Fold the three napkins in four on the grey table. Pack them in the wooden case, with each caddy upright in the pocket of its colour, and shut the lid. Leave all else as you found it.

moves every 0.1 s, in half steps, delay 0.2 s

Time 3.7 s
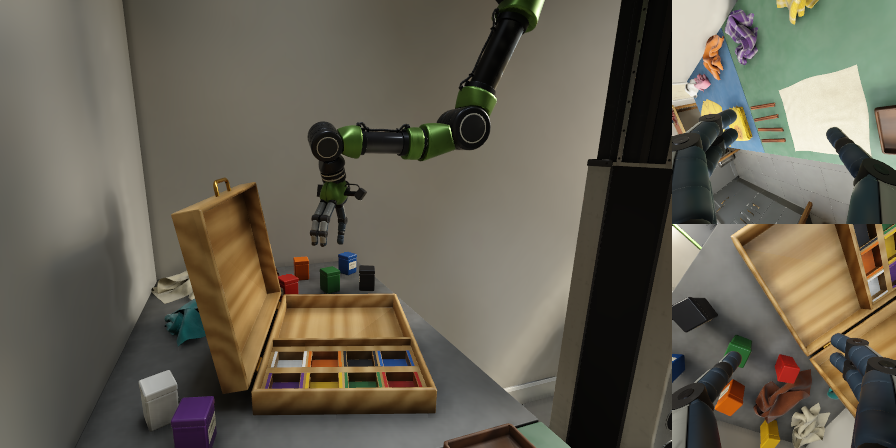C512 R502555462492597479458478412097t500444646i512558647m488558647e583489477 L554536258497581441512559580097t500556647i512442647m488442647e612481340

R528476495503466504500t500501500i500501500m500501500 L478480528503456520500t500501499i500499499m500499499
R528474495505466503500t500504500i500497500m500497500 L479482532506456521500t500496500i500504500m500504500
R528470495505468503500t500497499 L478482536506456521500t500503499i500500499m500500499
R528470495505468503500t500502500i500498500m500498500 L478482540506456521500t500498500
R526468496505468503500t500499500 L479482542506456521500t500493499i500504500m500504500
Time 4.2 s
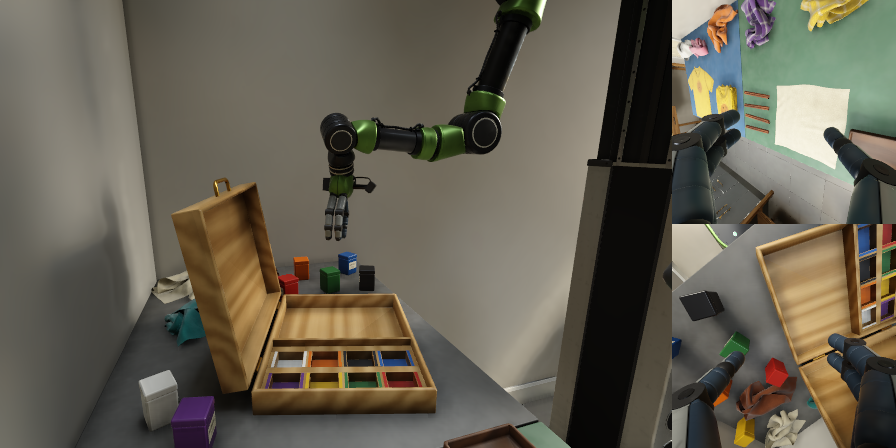C512 R506551461494598479478478405092t500447646i512556647m488556647e590492478 L550533262504581441483558579092t500553646i512444647m488444647e611482342

R526468498504466501500t500503500i500499500m500499500 L477482542510456521500t500500499i500501500m500501500
R524466498506468501500t500507500i500496500m500496500 L477484546514456520500t500495500i500505500m500505500
R526464496506468501500t500501500i500501500m500501500 L476484549517458519500t500503500i500502500m500502500
R526464496509468503500t500506500i500495500m500495500 L476484551517458519500t500501500i500503500m500503500
R524462496509468503500t500498500i500498500m500498500 L475484555519458519500
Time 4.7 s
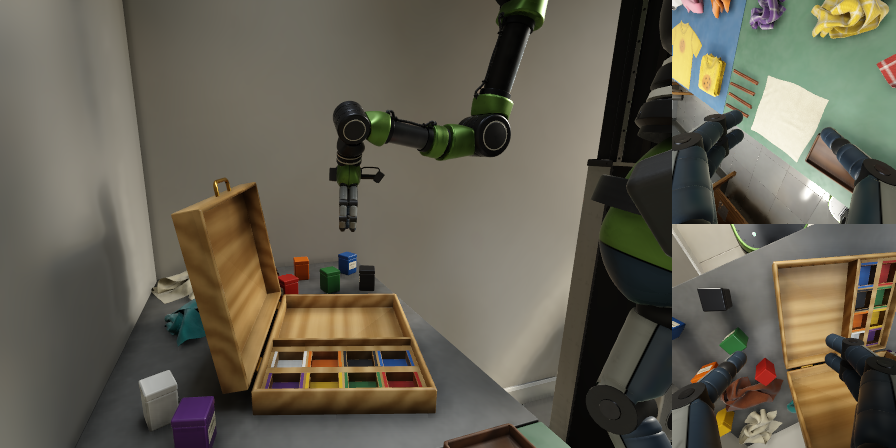C512 R512544460497598482502482402084t500451646i512552647m488552647e596494478 L545530271510585449450548572084t500549646i512449647m488449647e611483345

R524462498509468503500t500504500i500498500m500498500 L473484557519458519500t500499500i500503500m500503500
R524460500508468501500t500509499i500493500m500493500 L472482560520460521500t500495500
R525460502508470501500t500501500i500496500m500496500 L472482562521460519500t500497500
R525458502508470501500t500499500i500500499m500500499 L472480564523462518500t500496500i500503500m500503500
R527458502510472500500i500499499m500498499 L473480565527462518500t500491500i500508500m500508500
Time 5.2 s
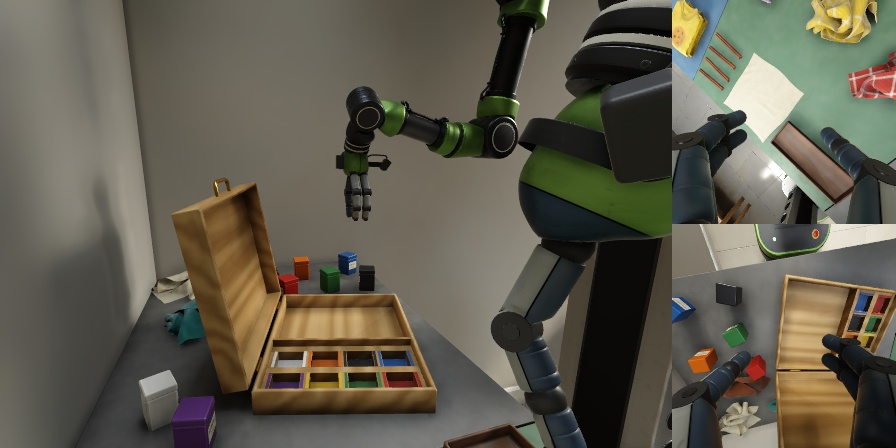C512 R516537459499599487523488403074t500457645i512548647m488548647e601495479 L539528282511592463426532559080t500548646i512452647m488452647e611484347

R525458502510472500500 L471478568529464517500t500498500i500501500m500501500
R525458502510472500500t500501500i500496500m500496500 L471476568531464517500t500494500i500504500m500504500
R525456502511472502500t500504499 L470474572531464515500t500502500i500500499m500500499
R525456504511472502500t500502500 L470474572531466515500i500501500m500501500
R521462505510476500500t500504500i500497500m500496500 L473476565527470514500
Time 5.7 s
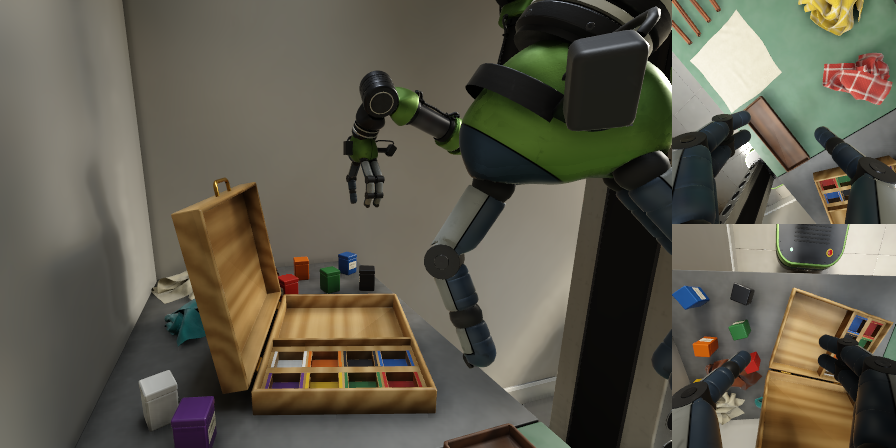C512 R520530459500600493539493408074t500454646i512546646m488545646e604495479 L534524293507598481412515544070t500543646i512456647m488456647e611485349

R517470503508480501500t500499500i500499500m500499500 L478480552522476510500
R513480504 L488486535513484508500
hold
R504496501
L501498504
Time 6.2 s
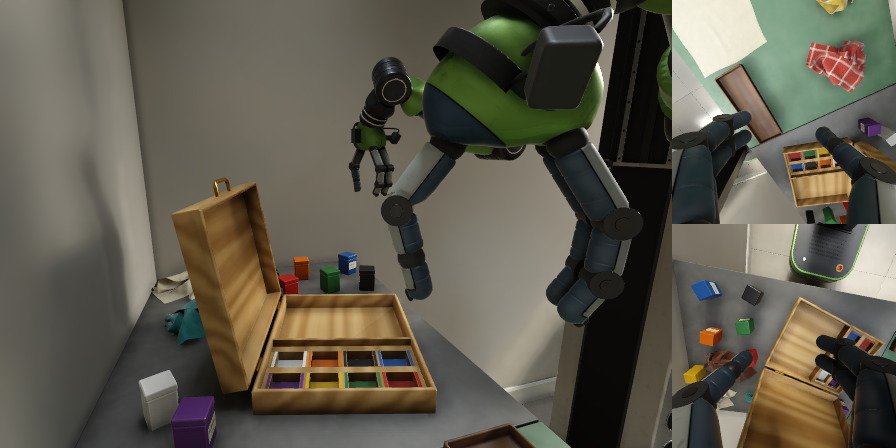C512 R524523460500600499554499416069t500456645i512543646m488542646e607496480 L529520305501600499404501527070t500544646i512457647m488457647e612486352

hold
hold
hold
hold
R503498504
L505496503
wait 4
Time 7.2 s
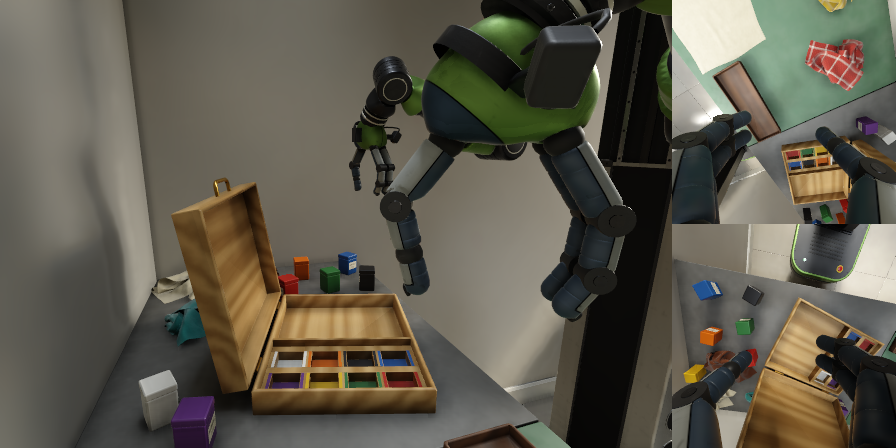C512 R524523460500600500554500416070t500456645i512543646m488542646e608496480 L529520306500600500403500526070t500544646i512457647m488457647e612486352

B502498500
B508491500
B517482500
B526473500
L489500510 B533465500
B539458500
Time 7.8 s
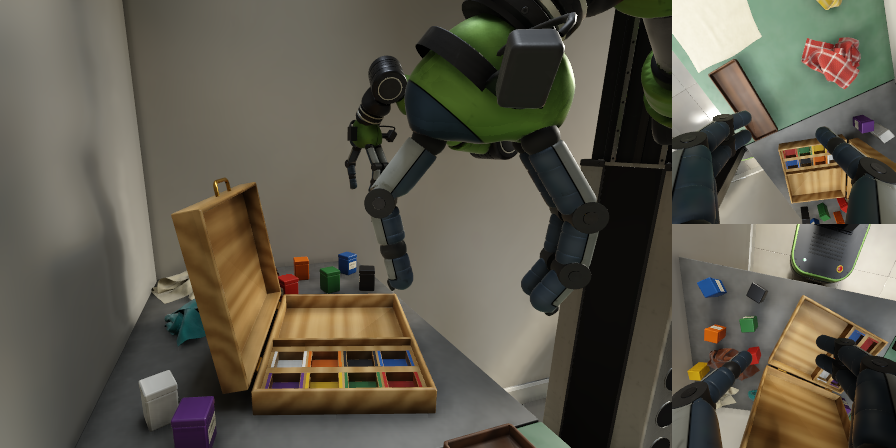C512 R520522463500600500554500416070t500456645i512543646m488542646e604496482 L525520309500600500403500526070t500544646i512457647m488457647e608486355

B544453500
B546451499
B545452499
B542455500
B539459500
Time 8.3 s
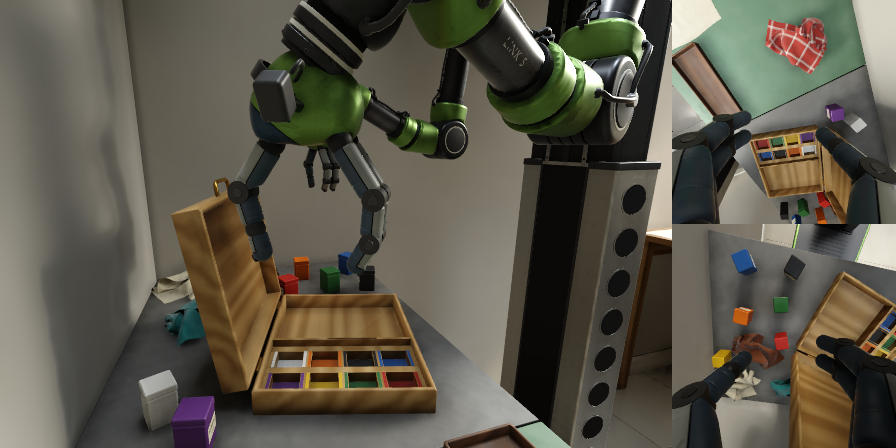C512 R491523481500600500554499416070t500456645i512543646m488542646e578496498 L496520327501600500404501526070t500544646i512457647m488457647e583486370

R508496499 B533465500
B526472500
B517481500
B509491500
hold
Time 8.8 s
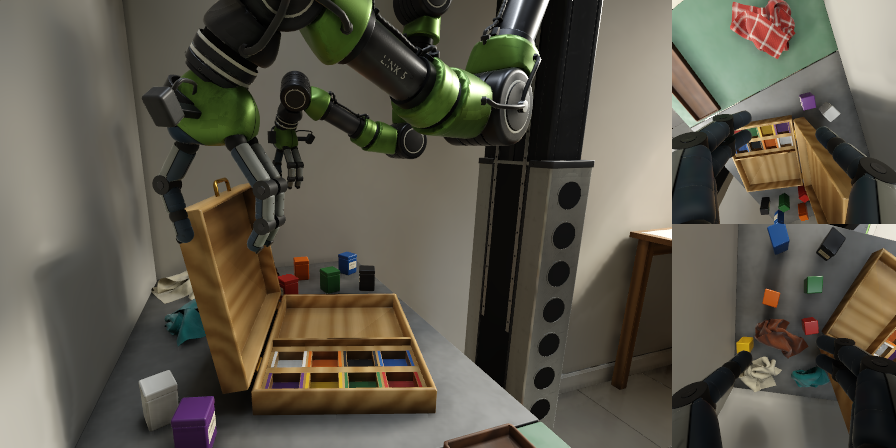C512 R470523495501600499554499416070t500456645i512543646m488542646e555496513 L474520341501600500404501526070t500544646i512457647m488457647e560486385

hold
hold
hold
hold
hold
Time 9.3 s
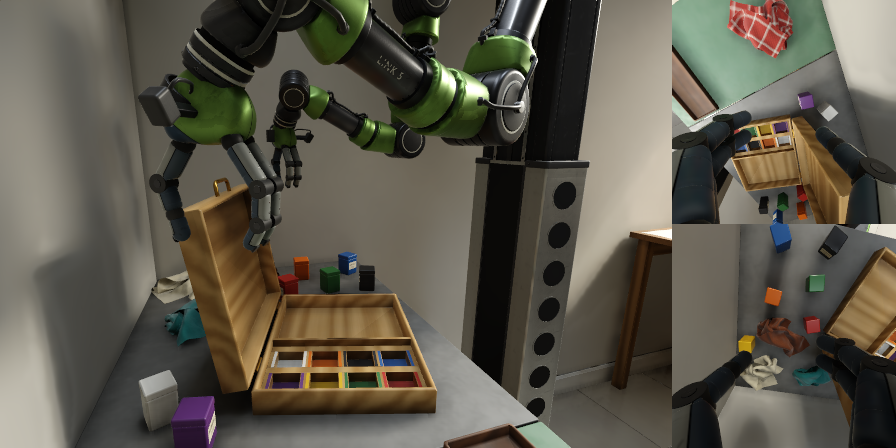C512 R470522494500600500554500416070t500456645i512543646m488542646e553496515 L474520340500600500404500526070t500544646i512457647m488457647e557486387

hold
hold
hold
hold
hold
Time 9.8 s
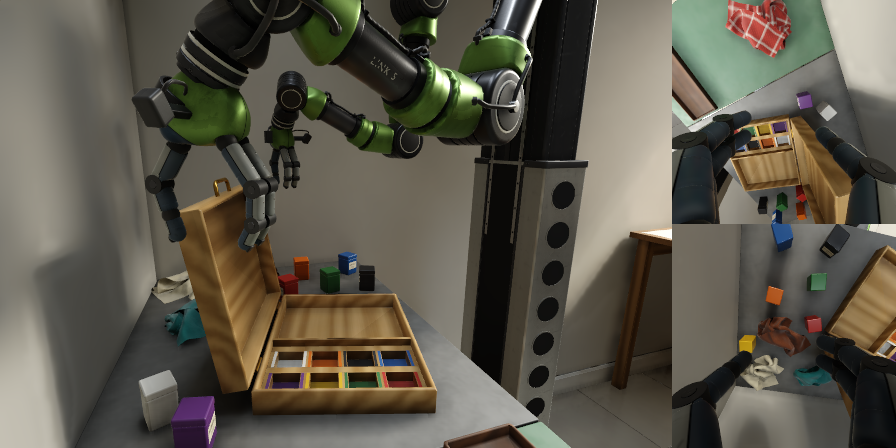C512 R469523495500600500554499416070t500456645i512543646m488542646e552496515 L473520341501600500404501526070t500544646i512457647m488457647e557486387

hold
hold
R500502502 L500500502
R502508502e498508498 L502508502e498508498
R504520501e498522498 L504520501e498522498
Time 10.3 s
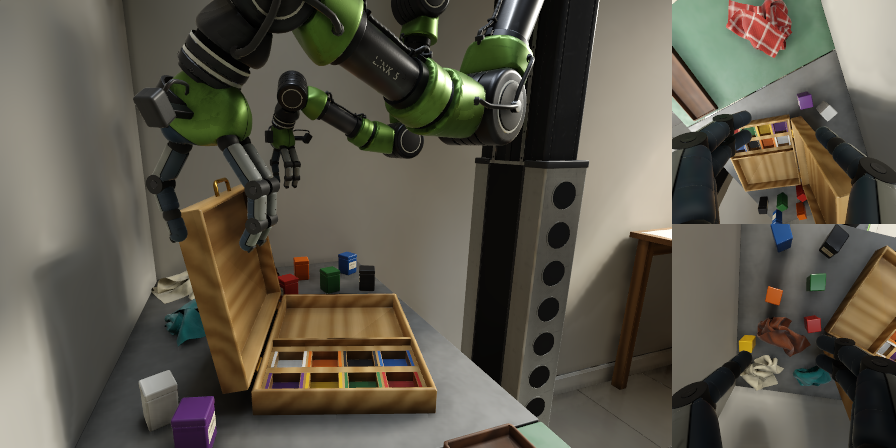C512 R469523495500600500554500416070t500456645i512543646m488542646e552496514 L473520341500600500404500526070t500544646i512457647m488457647e557486387

R504536501e498538498 L504536501e498538498
R502552502e498550500 L502550502e498550500
R500566502e500556500 L500564502e500556500
R500568502e500558500 L500568502e500558500
R500564502e500558500 L502564502e500558500
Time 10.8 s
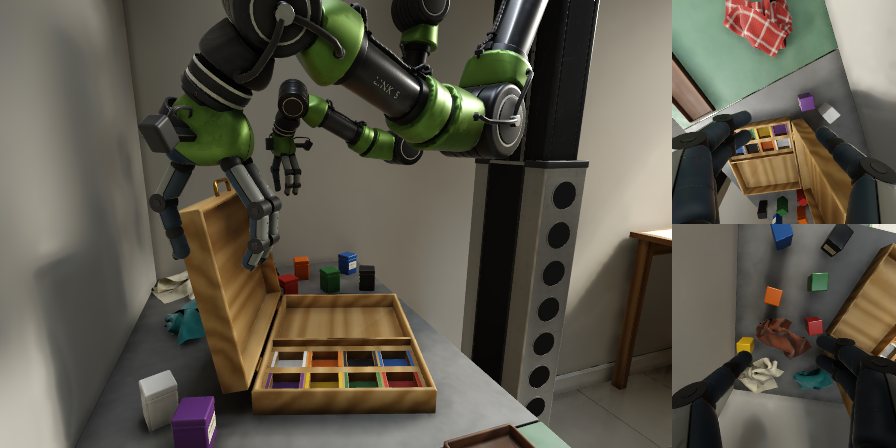C512 R469529495500600500554500416070t500456645i512543646m488542646e553500515 L473526341500600500404500526070t500544646i512457647m488457647e557491387

R502560502e500558500 L502558502e500558500
R502558502e498558500 L502556502e498558500
R502558502e498558498 L502556502e498558498
R502556502e498558498 L502556502e498558498
R502556502e498558498 L502556502e498558498
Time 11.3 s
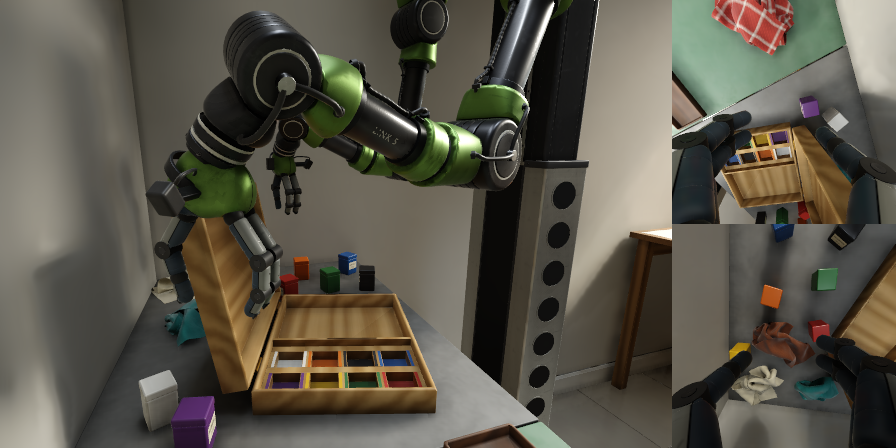C512 R469541495500600500554500416070t500456645i512543646m488542646e553512515 L473539341500600500404500526070t500544646i512457647m488457647e557502387

R502556502e498558498 L500556502e498558498
R502556502e498558498 L500556502e498558498
R502556502e498558498 L502556502e498558498
R500556502e498558498 L502554502e498558498
R500556502e498558498 L502556502e498558498
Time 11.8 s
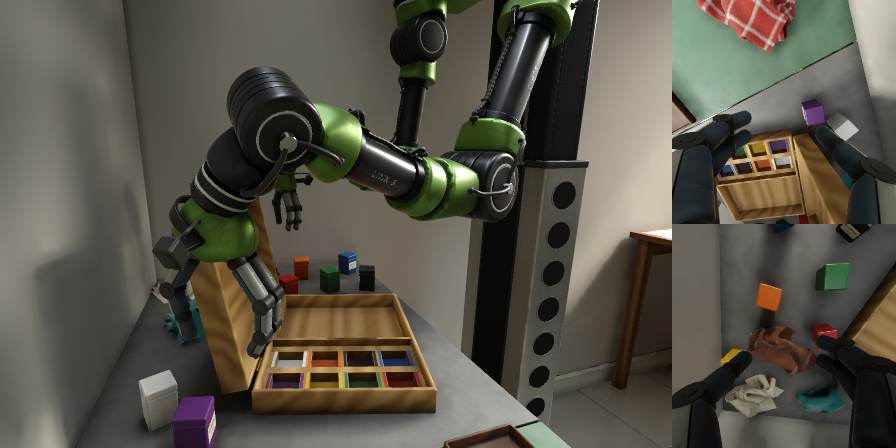C512 R469553495500600500554500416070t500456645i512543646m488542646e553523515 L473550341500600500404500526070t500544646i512457647m488457647e557514387

R500552502e496558499 L502550502e498556498
R502542502e493554497 L502542502e495554497
R502528502e493540497 L500526502e495538497
hold
hold
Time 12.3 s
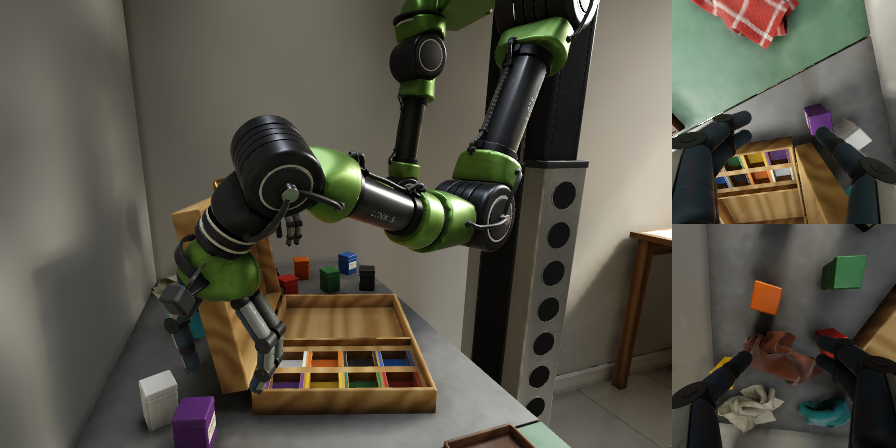C512 R469563495500600500554500416070t500456645i512543646m488542646e553534515 L473560341500600500404500526070t500544646i512457647m488457647e557525387

hold
hold
L493502509500496500500i500501500m500501500
L481506519500490500500i500500499m500500499
L463512533500482500500t500496500i500503500m500503500
L450520543500476500500t500497500
